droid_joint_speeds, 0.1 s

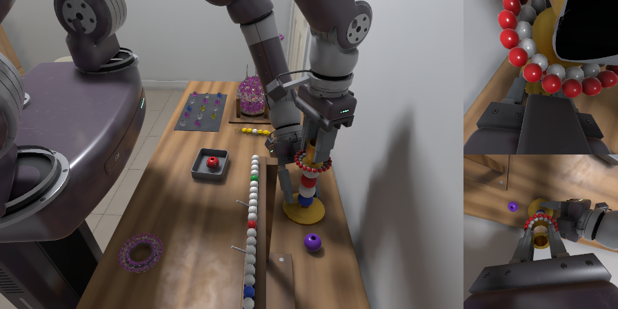R joints -23 34 26 77 0 44 3, 477 -9 169, 0 0 -100, -34 94 0, 31. L joints -5 42 59 59 85 40 -149, 474 7 30, 15 -66 -73, -97 -23 0, 52. Torso joints 759. Base. Camera 314 -434 501, 1 78 -62, 100 -3 -2

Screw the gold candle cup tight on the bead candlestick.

[0.02, -0.01, 0.00, 0.01, 0.00, -0.01, 2.07, 0.77, 0.00, 0.00, 0.00, 0.00, 0.00, 0.00, 0.00, 0.45, 0.000, 0.000, 0.000, 0.00]
